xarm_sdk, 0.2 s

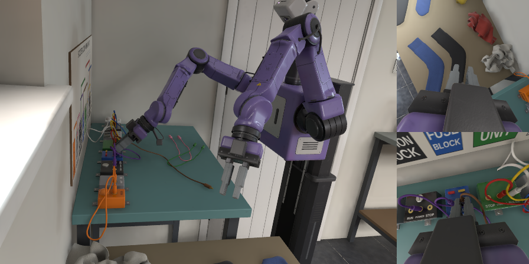R 665 -132 878, 71 -6 -70, -8 -100 0, 10. L 464 446 994, 35 42 -84, 77 -64 0, 20. Base. Camera 777 1058 1349, -32 -90 -31, -95 30 11
right.set_servo_cartesian([665.1, -131.5, 877.7, 179.6, -45.7, -4.1])
right.set_gripper_position(93)
left.set_servo_cartesian([463.9, 445.7, 993.5, -179.7, -33.0, 50.1])
left.set_gripper_position(184)
base.move(0.0, 0.0, 0.0)

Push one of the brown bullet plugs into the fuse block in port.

right.set_servo_cartesian([665.4, -131.5, 876.7, 179.9, -44.3, -4.2])
right.set_gripper_position(3)
left.set_servo_cartesian([466.2, 445.4, 992.9, -179.6, -33.0, 50.0])
